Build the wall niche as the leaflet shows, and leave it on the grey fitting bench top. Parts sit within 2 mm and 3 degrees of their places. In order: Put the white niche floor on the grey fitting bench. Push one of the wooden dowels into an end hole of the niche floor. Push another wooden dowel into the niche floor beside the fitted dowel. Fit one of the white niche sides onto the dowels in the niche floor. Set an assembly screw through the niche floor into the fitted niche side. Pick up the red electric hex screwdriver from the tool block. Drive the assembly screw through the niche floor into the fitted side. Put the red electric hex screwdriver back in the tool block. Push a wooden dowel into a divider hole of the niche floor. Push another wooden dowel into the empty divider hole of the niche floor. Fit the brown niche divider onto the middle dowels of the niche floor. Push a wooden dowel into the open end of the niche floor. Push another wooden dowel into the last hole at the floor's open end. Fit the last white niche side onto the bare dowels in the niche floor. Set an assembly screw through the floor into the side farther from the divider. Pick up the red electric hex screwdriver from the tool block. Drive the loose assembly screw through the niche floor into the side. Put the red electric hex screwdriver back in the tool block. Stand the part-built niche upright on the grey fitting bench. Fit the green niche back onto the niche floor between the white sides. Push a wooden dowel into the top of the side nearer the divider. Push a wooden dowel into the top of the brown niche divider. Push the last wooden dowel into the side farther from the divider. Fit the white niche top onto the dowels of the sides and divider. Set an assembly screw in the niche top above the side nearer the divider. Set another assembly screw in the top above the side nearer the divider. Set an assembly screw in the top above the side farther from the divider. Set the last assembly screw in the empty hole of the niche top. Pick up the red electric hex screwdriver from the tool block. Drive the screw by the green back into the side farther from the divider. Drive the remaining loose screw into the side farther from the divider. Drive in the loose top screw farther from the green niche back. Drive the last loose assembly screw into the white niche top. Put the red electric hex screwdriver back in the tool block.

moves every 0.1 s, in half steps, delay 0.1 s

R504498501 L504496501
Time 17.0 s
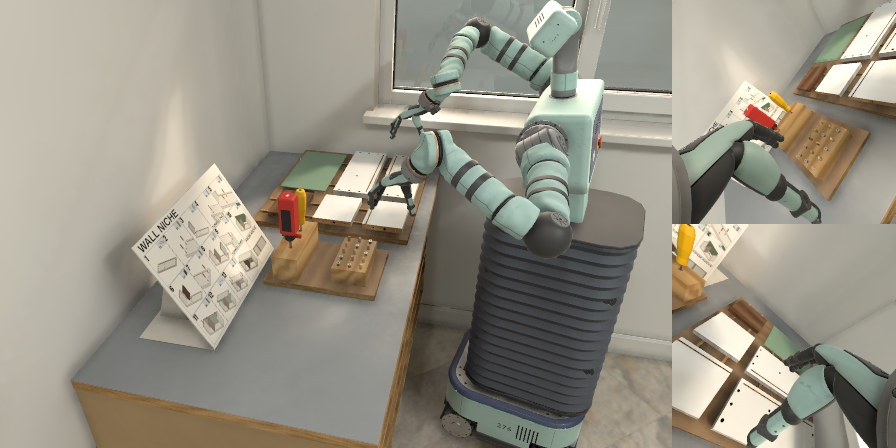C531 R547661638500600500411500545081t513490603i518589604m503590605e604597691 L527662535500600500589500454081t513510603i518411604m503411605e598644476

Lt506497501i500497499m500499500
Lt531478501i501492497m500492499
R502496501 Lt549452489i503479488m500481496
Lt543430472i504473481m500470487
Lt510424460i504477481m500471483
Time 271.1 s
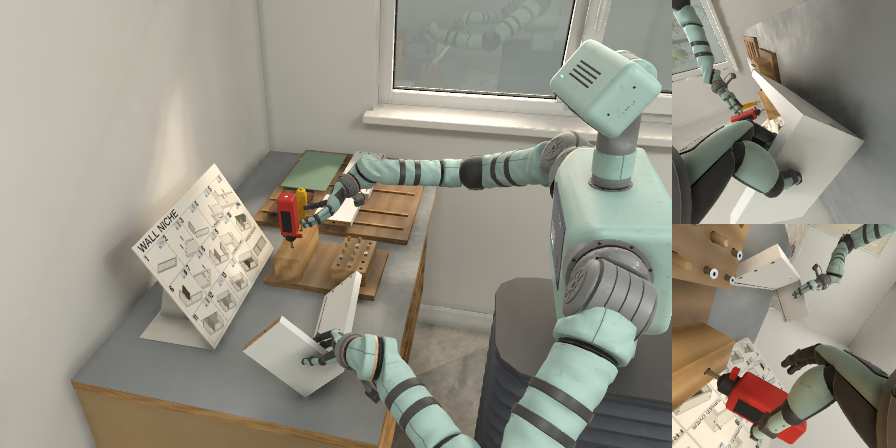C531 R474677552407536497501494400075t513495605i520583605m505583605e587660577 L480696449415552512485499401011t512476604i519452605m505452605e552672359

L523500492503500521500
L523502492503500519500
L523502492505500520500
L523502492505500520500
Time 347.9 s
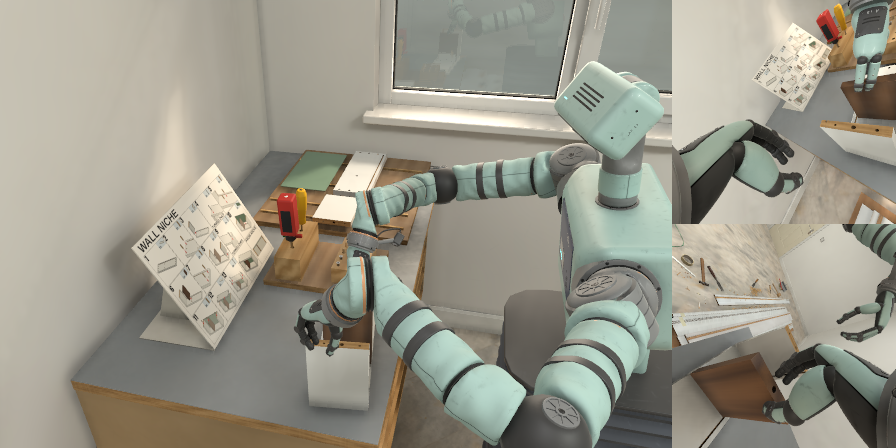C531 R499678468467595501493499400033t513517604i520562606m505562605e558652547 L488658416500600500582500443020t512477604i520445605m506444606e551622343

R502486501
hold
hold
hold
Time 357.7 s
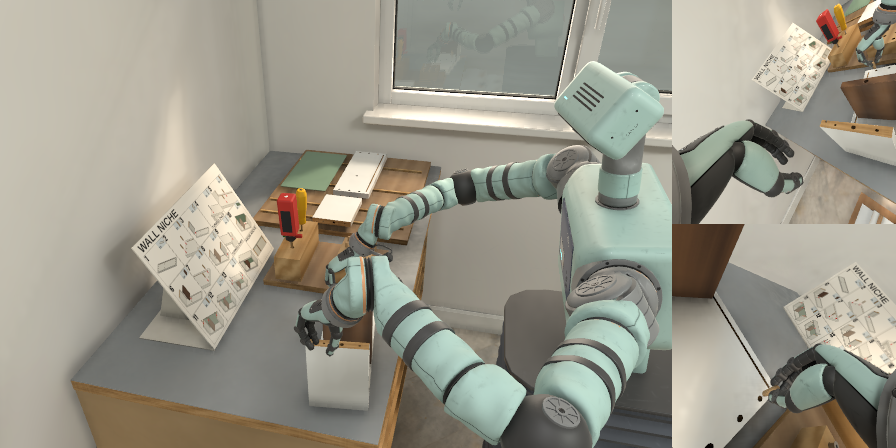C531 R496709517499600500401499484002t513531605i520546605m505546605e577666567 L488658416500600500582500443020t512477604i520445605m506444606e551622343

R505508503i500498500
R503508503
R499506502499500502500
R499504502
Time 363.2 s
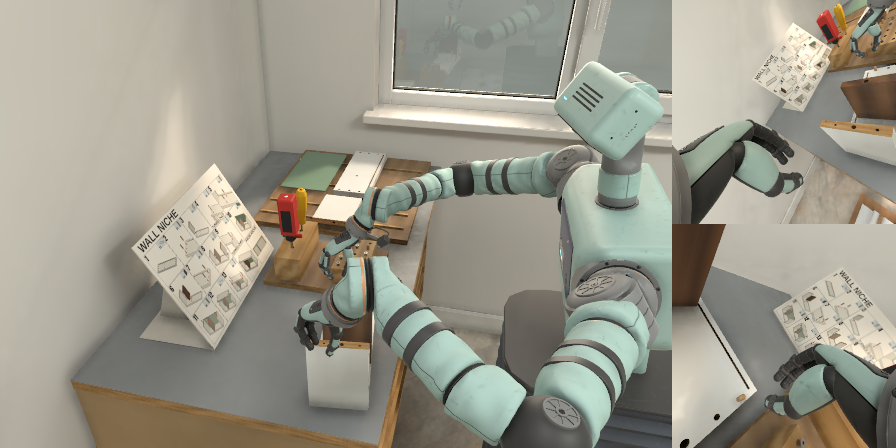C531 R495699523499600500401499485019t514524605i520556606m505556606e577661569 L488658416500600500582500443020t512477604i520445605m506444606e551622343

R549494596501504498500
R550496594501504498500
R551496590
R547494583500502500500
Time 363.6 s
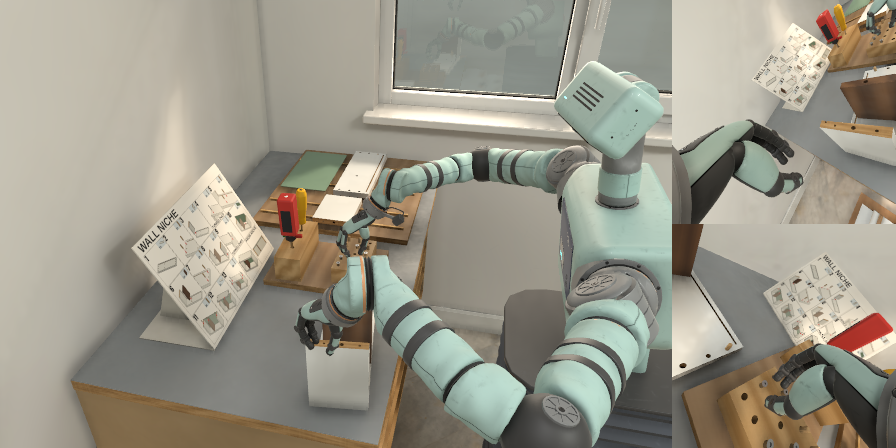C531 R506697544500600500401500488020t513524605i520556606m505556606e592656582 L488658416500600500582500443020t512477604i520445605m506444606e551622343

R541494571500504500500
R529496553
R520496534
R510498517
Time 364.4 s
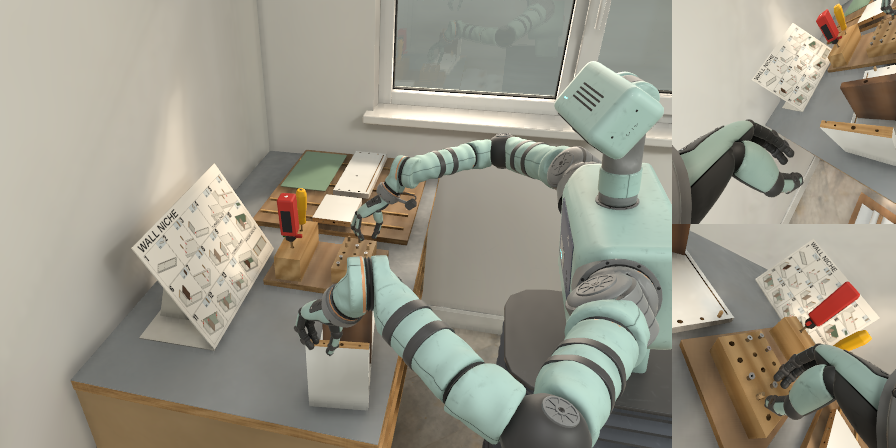C531 R514697559500600500400500490020t513524605i520556606m505556606e606651589 L488658416500600500582500443020t512477604i520445605m506444606e551622343

R502496501
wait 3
R502508499
R504518499
R504522499
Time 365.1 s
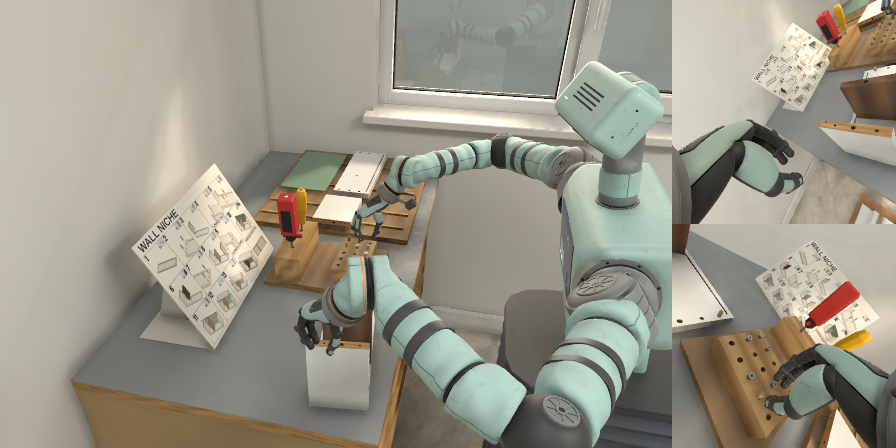C531 R514698559500600500400500490020t513524605i520556606m505556606e606651589 L488658416500600500582500443020t512477604i520445605m506444606e551622343

R504522499
R504520499
R502516501
hold
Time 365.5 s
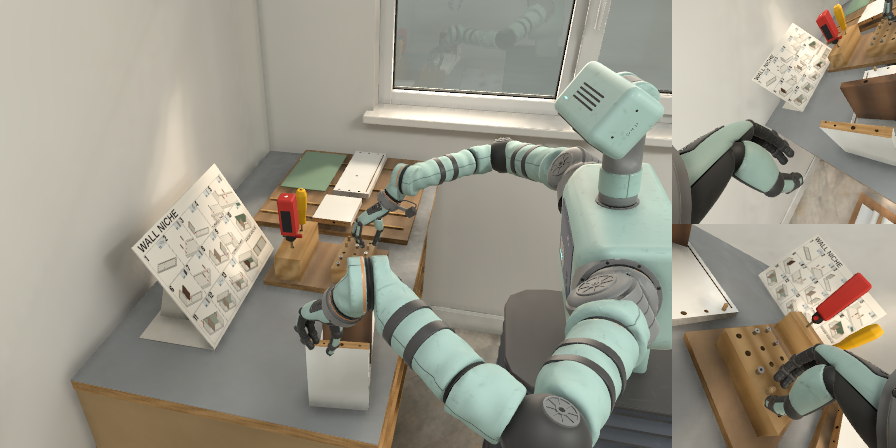C531 R514703559500600500400500490020t513524605i520556606m505556606e606654589 L488658416500600500582500443020t512477604i520445605m506444606e551622343

R502500499
hold
hold
hold
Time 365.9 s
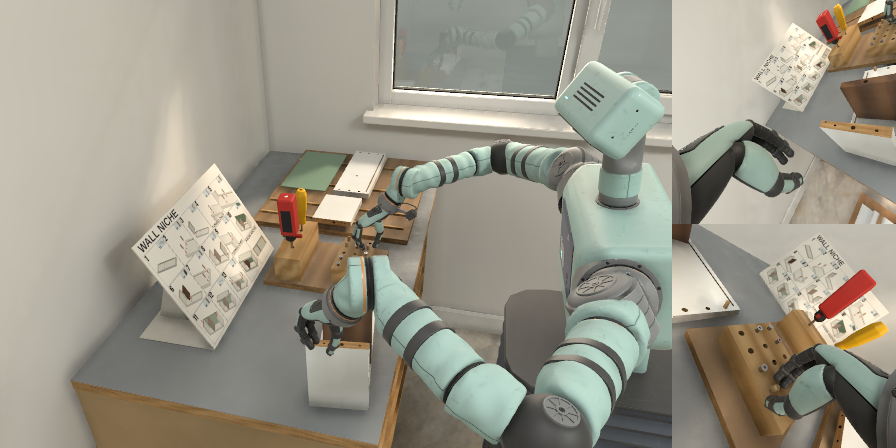C531 R514704559500600500400500490019t513524605i520556606m505555605e607655588 L488658416500600500582500443020t512477604i520445605m506444606e551622343

Rt499505500i500493500m500495500
hold
Rt500505500i500493500m500495500
Rt500505500i500496499m500495500
Rt500504499i500496499m500498499
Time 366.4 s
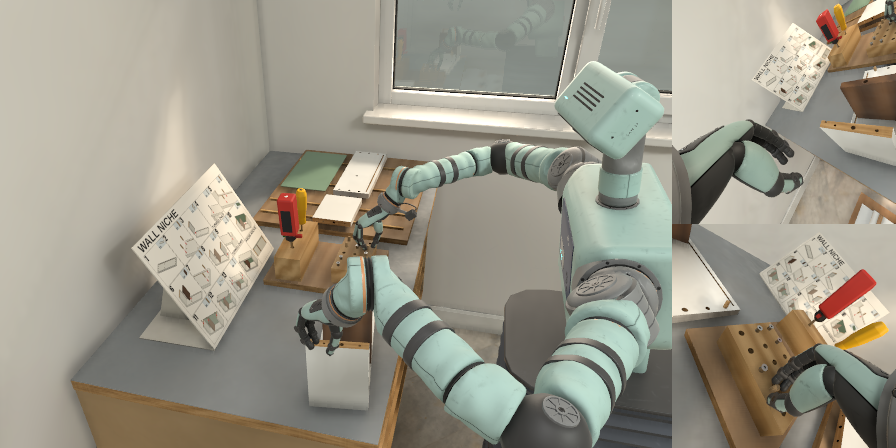C531 R514704559500600500400500490010t513528605i520549606m505551605e606655588 L488658416500600500582500443020t512477604i520445605m506444606e551622343

Rt500502500i500499500m500498500
Rt500502499i500499499m500498499
Rt501505498i500497499m500497499
Rt500503499i500498499m500498499
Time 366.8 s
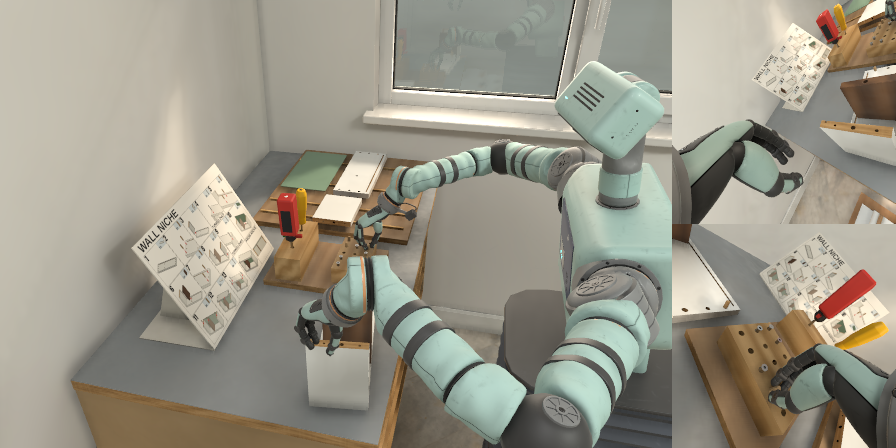C531 R514704559500600500400500490004t513531604i520547605m505548605e606655588 L488658416500600500582500443020t512477604i520445605m506444606e551622343

hold
Ri499498500
Rt501503500
R502494501t501504499i499497499
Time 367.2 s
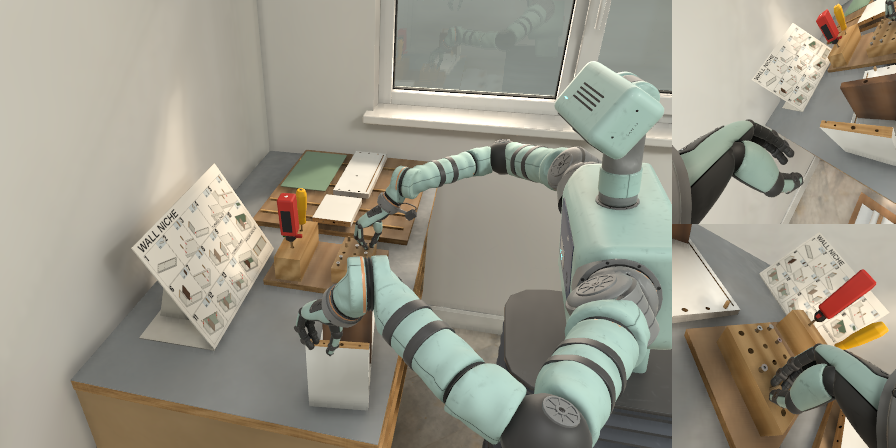C531 R514704559500600500400500490002t512532604i520546605m505546604e606655588 L488658416500600500582500443020t512477604i520445605m506444606e551622343

R502478501
R502462499m500498500
R502450494t500502499m500499500
R501446482500498500500
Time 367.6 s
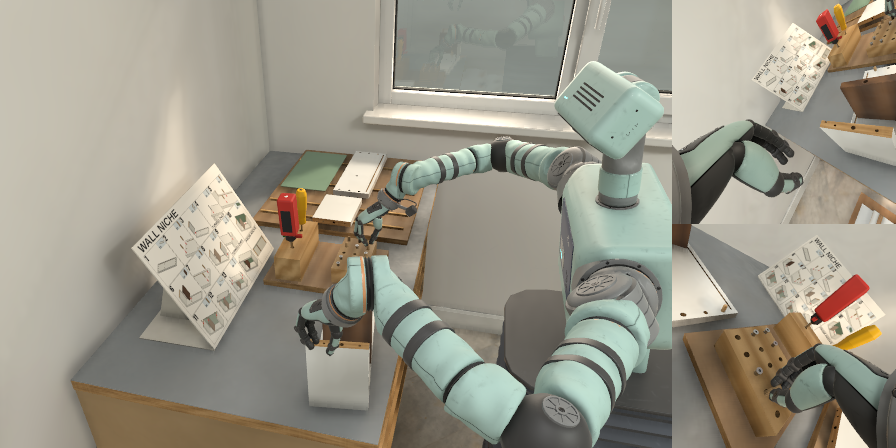C531 R514700559500600500400500490001t513533604i520546605m505546605e606652589 L488658416500600500582500443020t512477604i520445605m506444606e551622343

R499464448
R499486417500496500500
R499496402500494500500t501504499m500499499
R497498402498494499500t501506499i500496499m500498499
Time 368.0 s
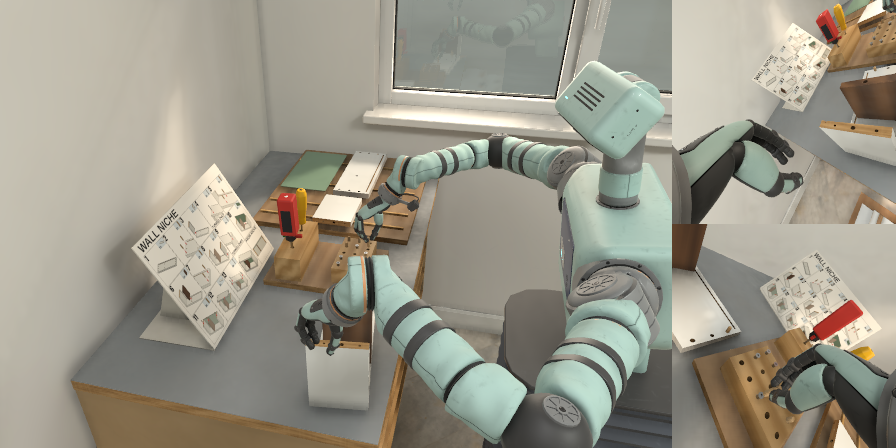C531 R514693548500600500401500489001t512532604i520546605m505546605e602651588 L488658416500600500582500443020t512477604i520445605m506444606e551622343

R497498402498496499500t501507498
R498500404500496500500i499496499m500497499
R499514409500494500500t501505498i499497499m500498499
R499532423t501503499i499498499m500499500
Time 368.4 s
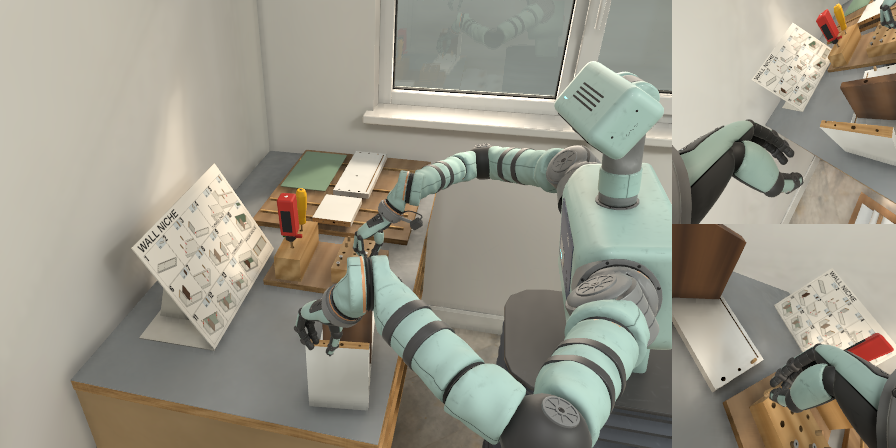C531 R513694526500600500401500485000t513534604i520545605m505546604e590656581 L488658416500600500582500443020t512477604i520445605m506444606e551622343

R500550454t500502499
R502560484t500501500i499499500
R502548499m499500500
R503532503499498502500t500501500i500499500
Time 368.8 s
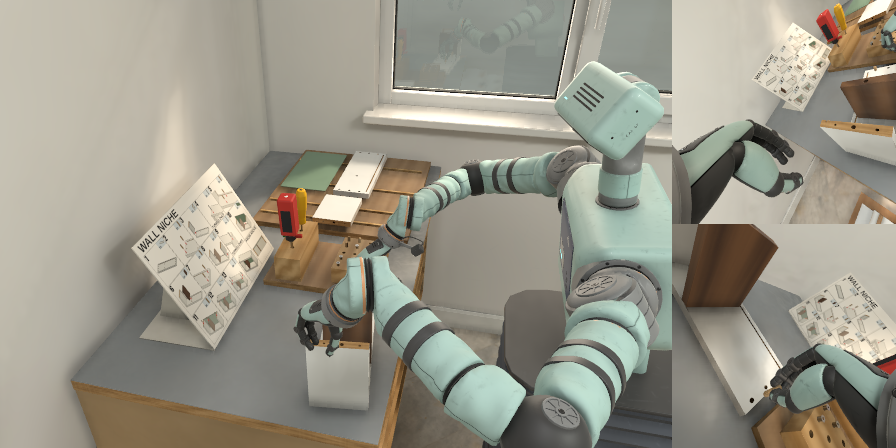C531 R513704515500600500401500483001t512533604i520546605m505546605e586664575 L488658416500600500582500443020t512477604i520445605m506444606e551622343

R503514503
Rm501500500
Rt501500500
hold
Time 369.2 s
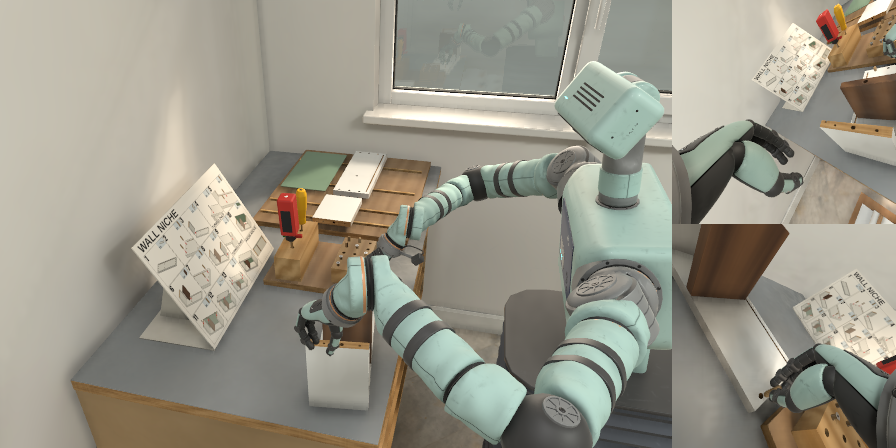C531 R513709515500600500402500482001t512532604i520546606m505546605e587667574 L488658416500600500582500443020t512477604i520445605m506444606e551622343

hold
Rt500501500
hold
hold
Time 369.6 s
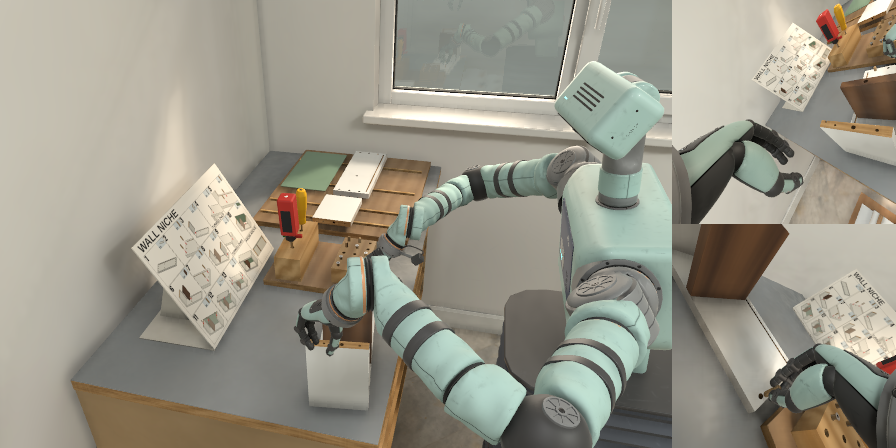C531 R513709515500600500402500482002t513532604i520546606m506546605e587667574 L488658416500600500582500443020t512477604i520445605m506444606e551622343

hold
R502504501499500498500
R502510501
R502510499
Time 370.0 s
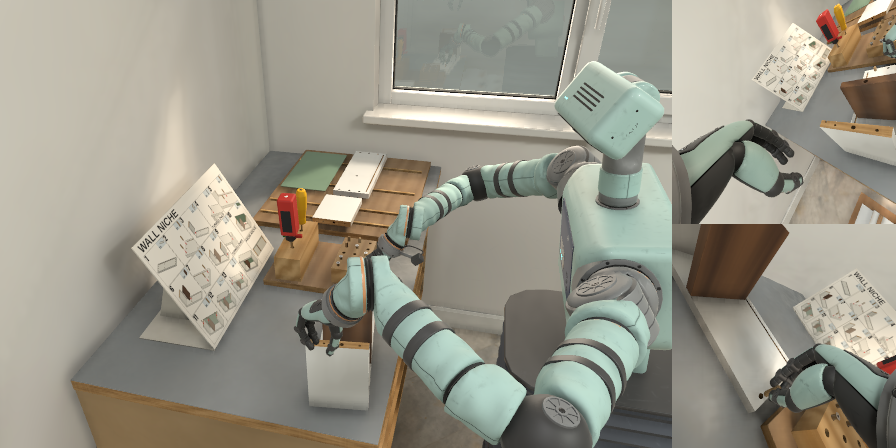C531 R513710515500600500402500482002t513532605i520546606m506546605e587667574 L488658416500600500582500443020t512477604i520445605m506444606e551622343

R502508501501500498500
R501504502
R500502500
R502504501
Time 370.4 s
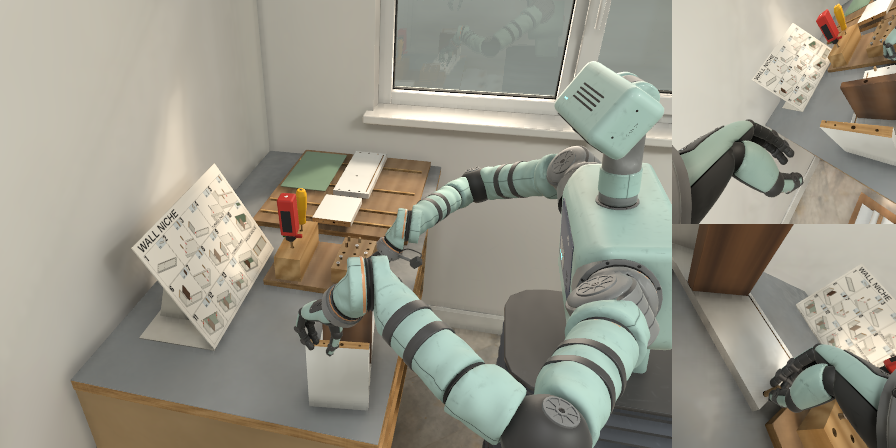C531 R513712515502600500402502483002t513532605i520546606m506546605e587668574 L488658416500600500582500443020t512477604i520445605m506444606e551622343

R502506501
hold
hold
hold
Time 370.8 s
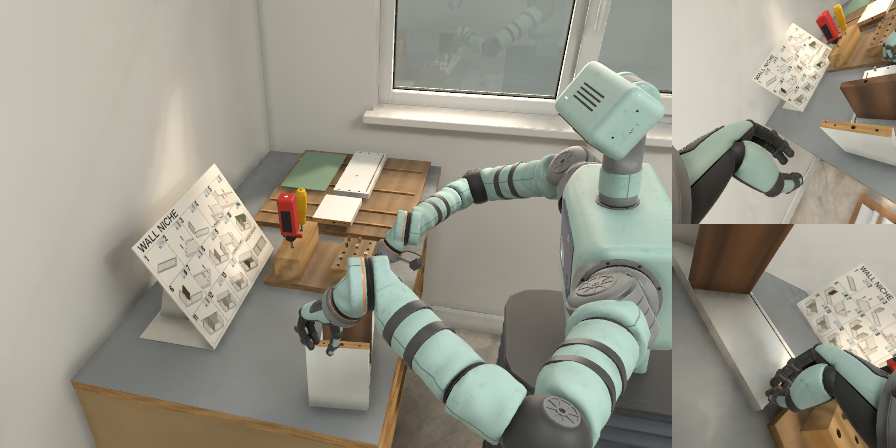C531 R512713515502600500402502482002t513531605i520545605m506546605e587668573 L488658416500600500582500443020t512477604i520445605m506444606e551622343

hold
hold
R501500502
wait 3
Rt500501500
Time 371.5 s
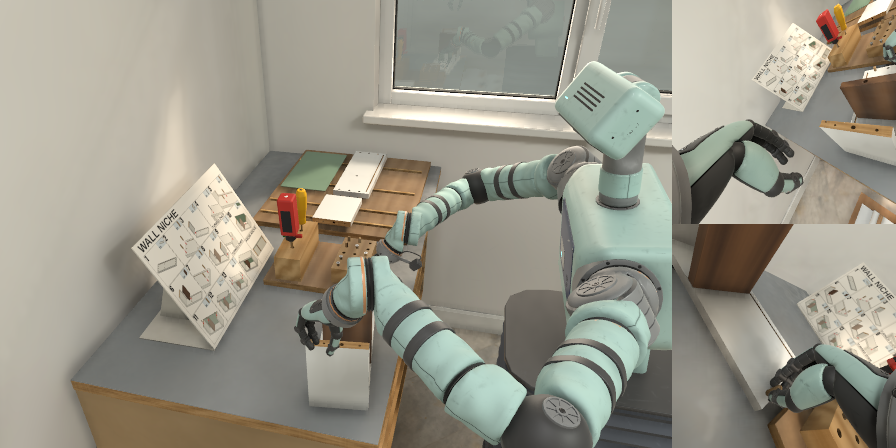C531 R512713515502600500402502482002t513531605i520545605m506546605e587668573 L488658416500600500582500443020t512477604i520445605m506444606e551622343

Rt500501500i500499500
Rt500499500i500501500m500501500
Rt500498500i500502500m500502500
Rt500497500i500503500m500503500
Rt500497500i500504500m500504500
Rt500493500i500509500m500508500
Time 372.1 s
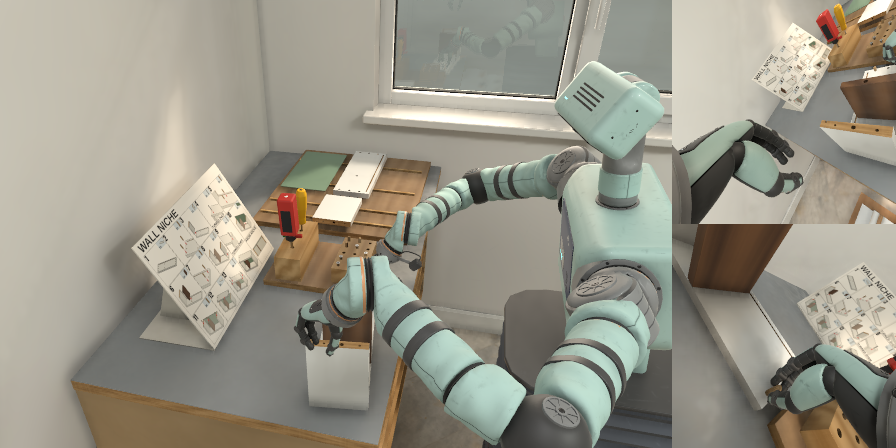C531 R512714516502600500402502482007t512529605i520548606m506548605e587668573 L488658416500600500582500443020t512477604i520445605m506444606e551622343

Rt500495500i500507500
hold
hold
hold
hold
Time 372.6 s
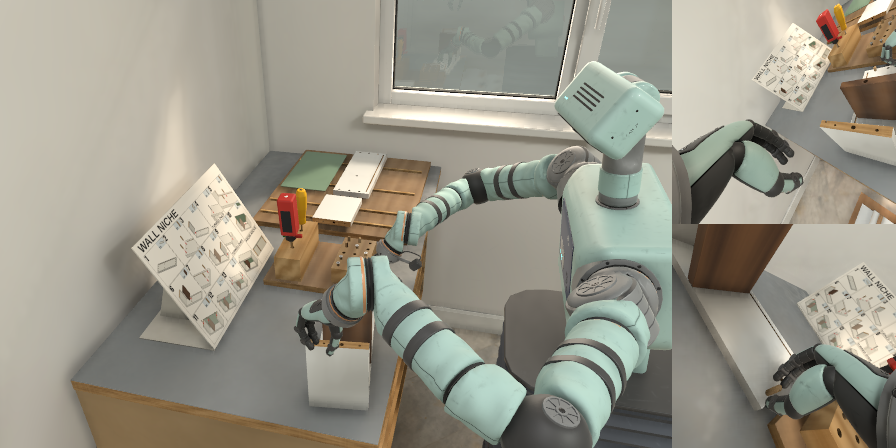C531 R512713516502600500402502482019t512523605i520555606m506556605e587668573 L488658416500600500582500443020t512477604i520445605m506444606e551622343

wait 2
R504492501
R504484501499500502500
R502480501
R502480499501500502500
R496484499
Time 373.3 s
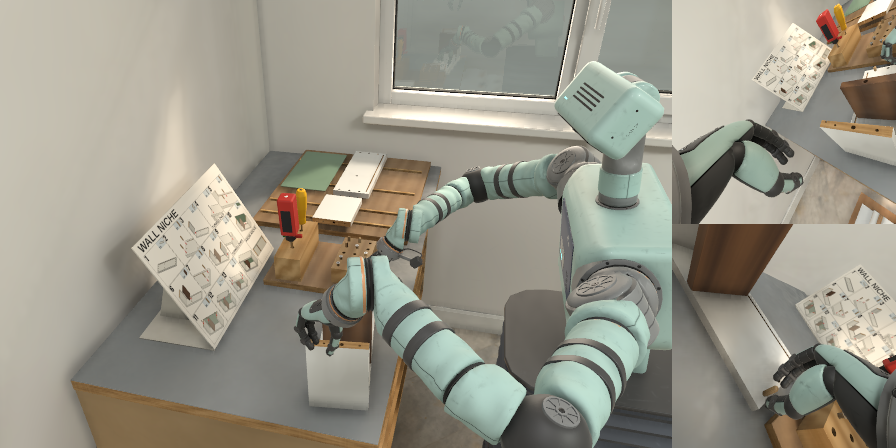C531 R513711516501600500402501483019t512523605i520555606m506556605e587667574 L488658416500600500582500443020t512477604i520445605m506444606e551622343

R486488498499500502500
R482494497
R484500498
R492506500
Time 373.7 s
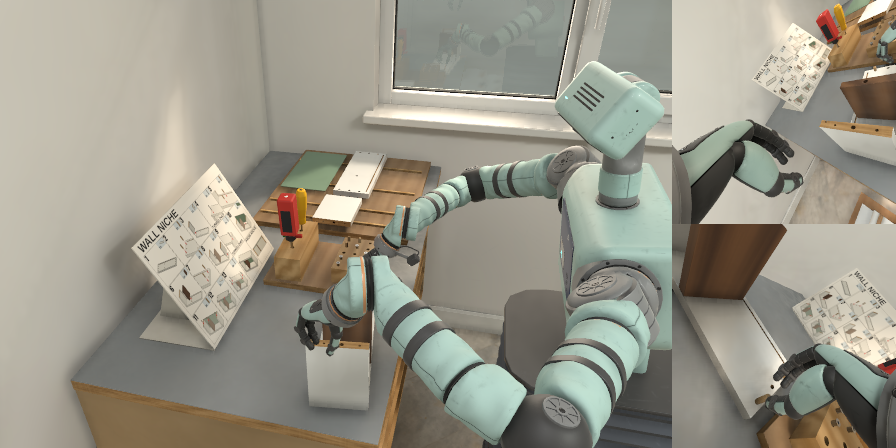C531 R510709515500600500402500482019t512523605i520555606m506556605e585667573 L488658416500600500582500443020t512477604i520445605m506444606e551622343

R498508499
R502510501
R502514501t501500499
R502516501
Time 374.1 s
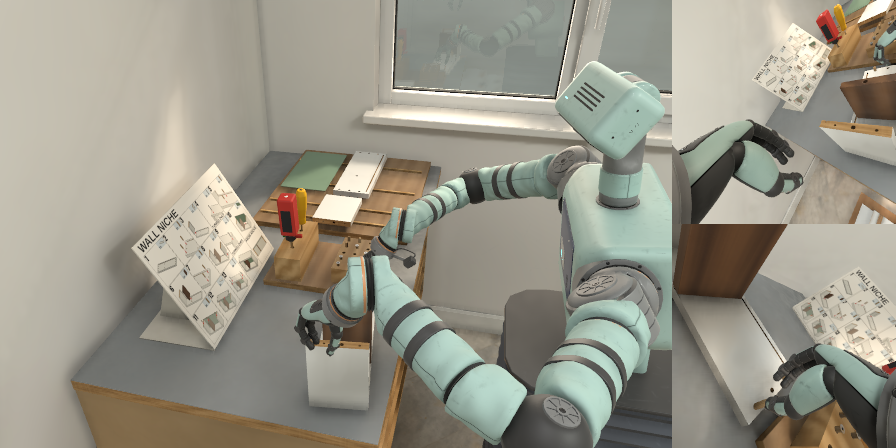C531 R508711515500600500402500483020t512523605i520555606m506556605e584668572 L488658416500600500582500443020t512477604i520445605m506444606e551622343

R502518501
R502520501
R502520501
R501518502t502501501
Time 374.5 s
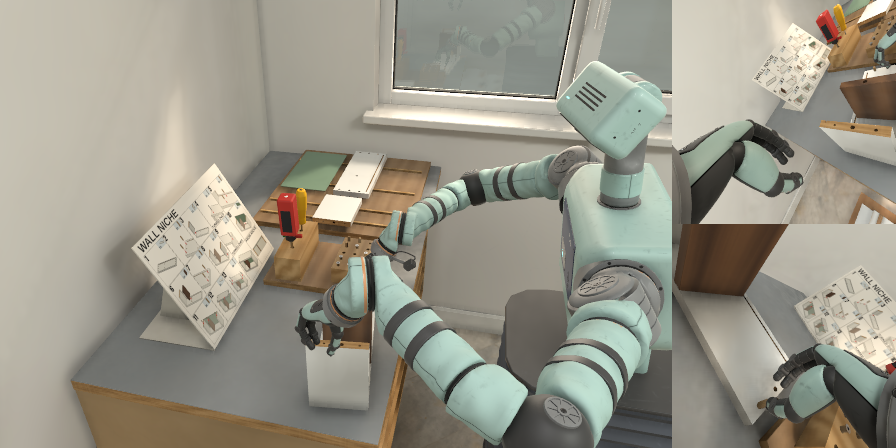C531 R508713515500600500402500482020t511522604i520555606m506556605e585669571 L488658416500600500582500443020t512477604i520445605m506444606e551622344

R501518502t503501501
hold
Rt504501502
hold
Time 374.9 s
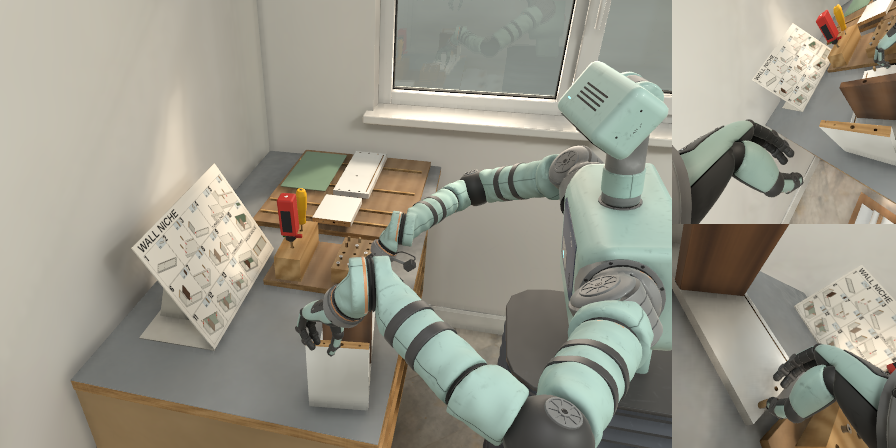C531 R508713515500600500402500482020t511523604i520555606m506556605e584669571 L488658416500600500582500443020t512477604i520445605m506444606e550623344

R501510502 L500498508501502502500t500505500i500494500m500494500
R501494502t504501501 L501500519503508503500t500511500i500488500m500488500
R497470503498500501500t504501501 L504502532507516506500t500513500i500487500m500487500
R492444506493500504500 L509502546510520509500
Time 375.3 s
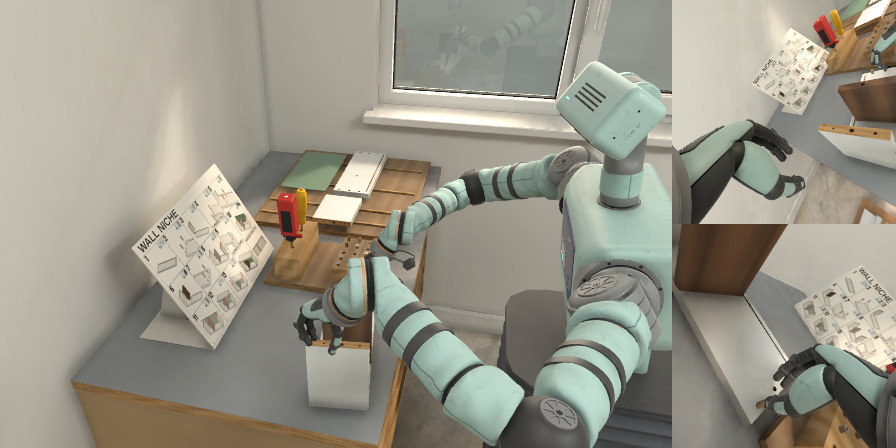C531 R508711515501600500402501482020t514523605i520555606m506556605e584668571 L488659419498600502580503440034t512484605i520437605m506437606e550623344

R482430512486500507500t499500499 L511500553512524511500
R470424519478500507500 L512500555513526512500
R463428521476498506500t498499499 L509506558513528512500
R466438520478498507500 L507508560513528512500
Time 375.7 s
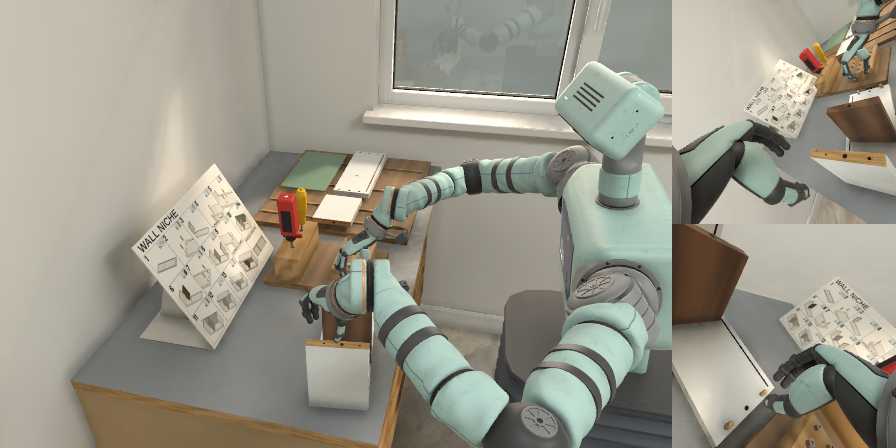C531 R502696518497599487402494482019t514524605i520555606m506556605e584662575 L489660431492599512567515427047t512491604i520431605m506431606e547628346

R473454516482500506500 L505506559513526512500
R480466511488500505500t499500500 L508506558513526512500
R490478506493500502500 L509506558513528512500
R499488502 L509504558513528512500
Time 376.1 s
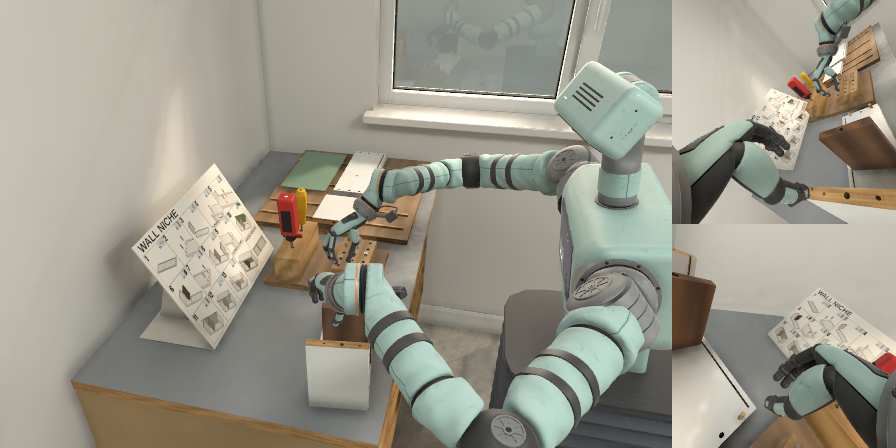C531 R496688520494597476402489483020t513523605i520555606m506556605e583658576 L490662444486596524548528417048t512491604i520431605m506430606e542636350

L508504558514528510500
L508506558514528510500
L506508557513526512500
L506506557515526512500
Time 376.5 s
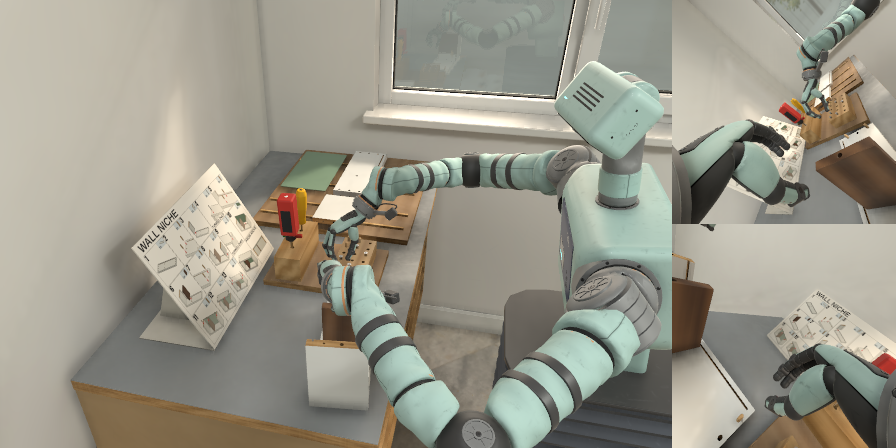C531 R496687520494597475402489483020t513523605i520555606m506556605e583658576 L491663458485592537526540412048t512491604i520431605m506430606e537645357

L508506558513528512500
L508506558513528512500
L508506558513526512500
L506506557513526512500
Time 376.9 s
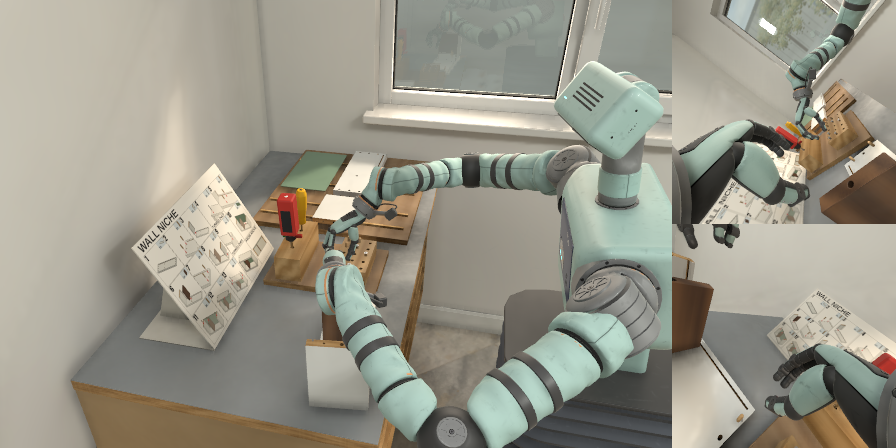C531 R496687520494597475402489483020t513523605i520555606m506556605e583658576 L492665471487586549504550414048t512491604i520431605m506430606e533655368

L507504553513524512500
L506504547512522511500
L505504536508518508500
L504500524507512506500
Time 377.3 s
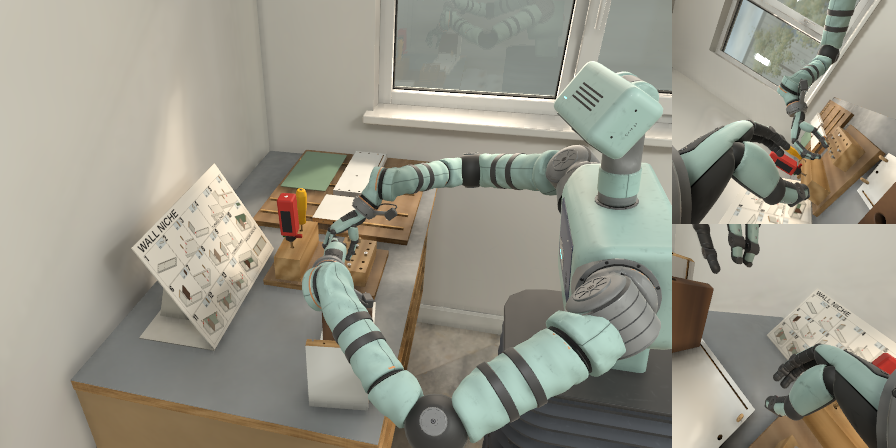C531 R496687520494597475402489483020t513523605i520555606m506556605e583658576 L492667483490580559484557420048t512491604i520431605m506430606e531664380

L503498513503506503500
hold
hold
hold
hold
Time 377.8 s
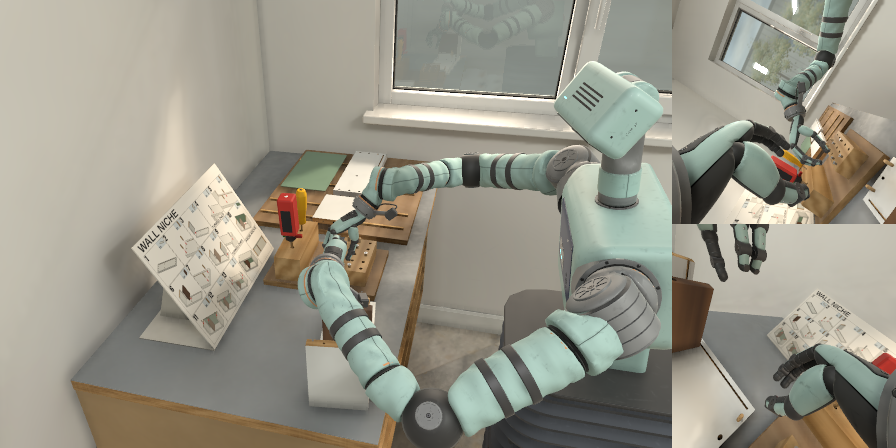C531 R496687520494597475402489483020t513523605i520555606m506556605e583658576 L493667486491579561480559422048t512491604i520431605m506430606e530665384

hold
R502498499 L501498496
hold
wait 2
R502496499 B500498500
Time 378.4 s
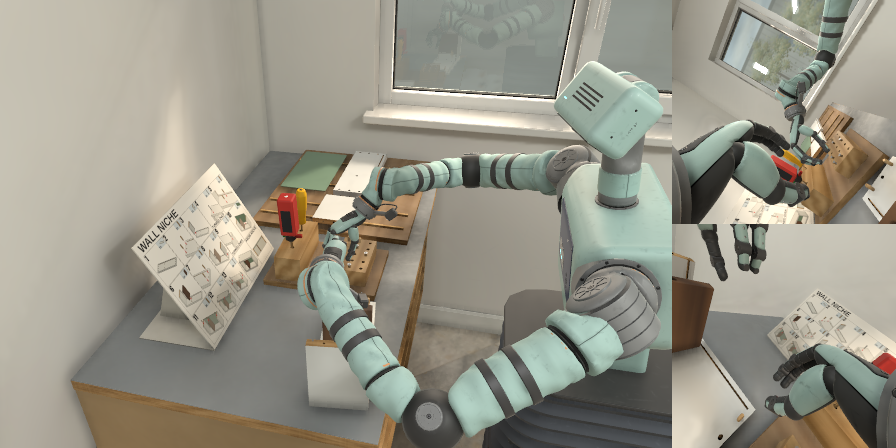C531 R496687520494597475402489483020t513523605i520555606m506556605e583658576 L492667485491579561480559422048t512491604i520431605m506430606e530665384

B502492500
B505484500
B507476500
B508468500
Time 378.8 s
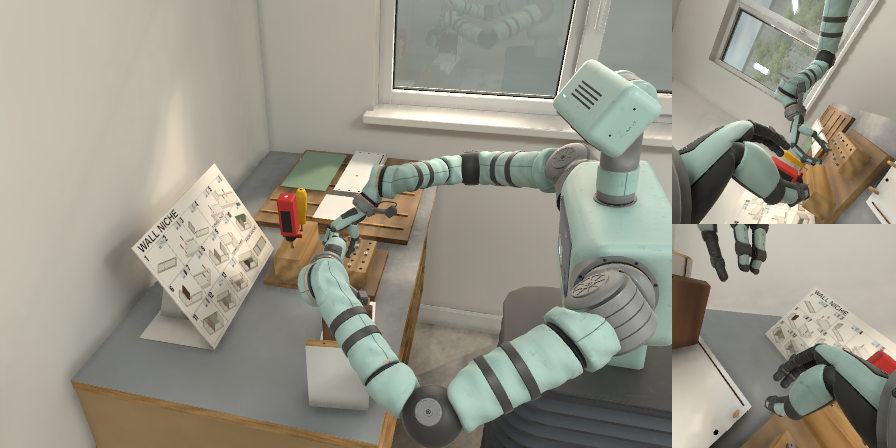C531 R496687524494597476402489483020t513523605i520555606m506556605e583658580 L492667489491578561480559422048t512491604i520431605m506430606e530665388

B510461500
B512454500
B514448500
B515444500
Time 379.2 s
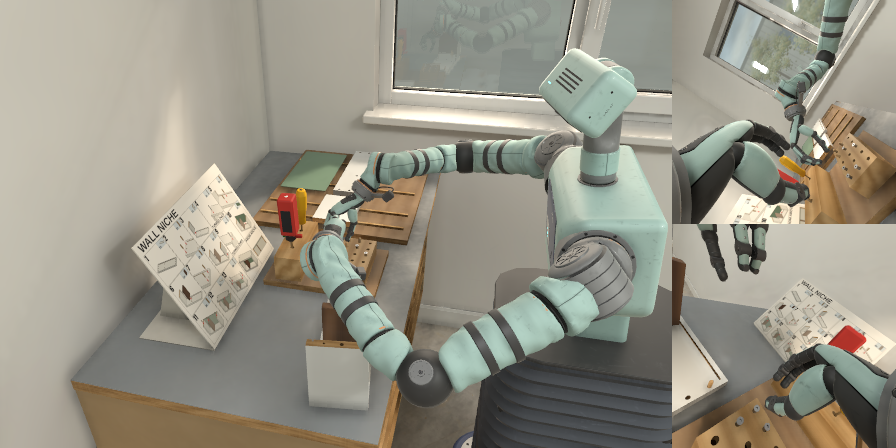C531 R496687544494597475402489483020t513523605i520555606m506556605e583658597 L492667509491579561480559422048t512491604i520431605m506430606e530665406

B516440500
B517437500
B518435500
B518434500
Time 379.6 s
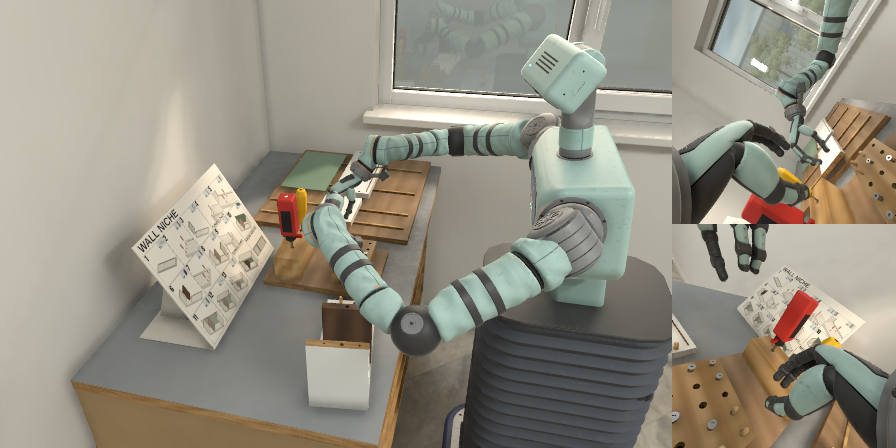C531 R495687573494597475402489483020t513523605i520555606m506556605e582658625 L492667538491579561480559422048t512491604i520431605m506430606e530665433

B518434500
B517435500
B517438500
B516442500
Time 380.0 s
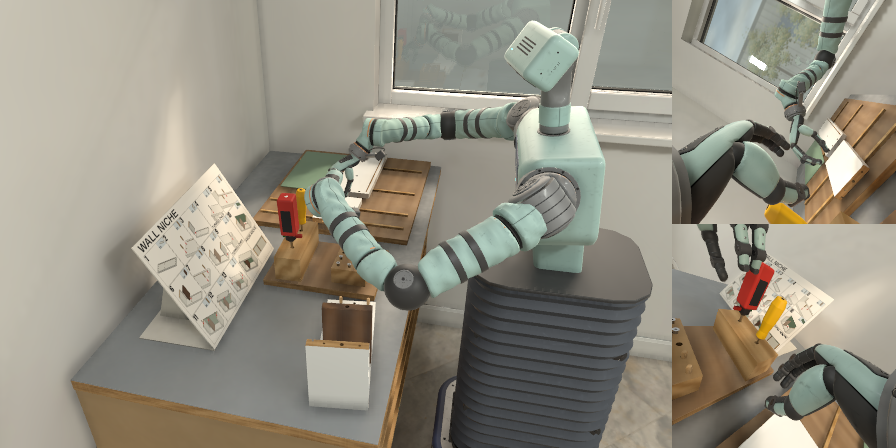C531 R495687603494597475402489483020t513523605i520555606m506556605e582658655 L491667568491579561480559421048t512491604i520431605m506430606e529665463

B514446500
B513451500
B512457500
R502496494 B510464500
